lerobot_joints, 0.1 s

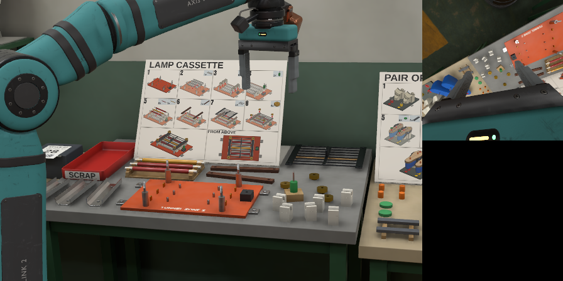R joints 21 0 79 0 101 -24, 604 -205 308, 0 0 -100, -6 100 0, 94. Camera -598 -880 598, 79 54 -28, 55 -83 -4
{"j1.pos": 20.5, "j2.pos": 0.3, "j3.pos": 78.6, "j4.pos": -0.3, "j5.pos": 101.0, "j6.pos": -23.9, "grip.pos": 85}

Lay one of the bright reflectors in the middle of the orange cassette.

{"j1.pos": 13.3, "j2.pos": -3.4, "j3.pos": 86.5, "j4.pos": 0.0, "j5.pos": 96.9, "j6.pos": -19.5, "grip.pos": 81}
